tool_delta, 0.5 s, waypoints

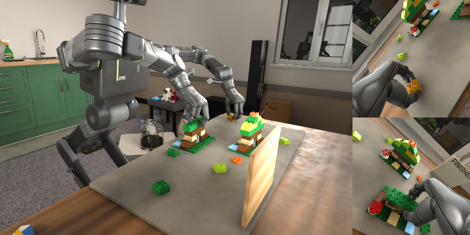R 74 281 803, -3 100 2, 81 4 -59, 29, tips 15 24 124, 24 68 125, 7 68 125, -10 43 56, -22 42 51. L 280 345 1080, 0 100 0, -50 0 87, 26, tips 15 -27 124, 24 -67 125, 6 -67 125, -10 -42 56, -22 -42 51. Base. Camera 1117, 0 31 95, 100 -1 0

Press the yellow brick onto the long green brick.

R500496480500500500508t500496500i500505500m500505500r500499500l501499501 L500501500500500499485t504469487i497516495m500515494r500500500l500500500 B500500500
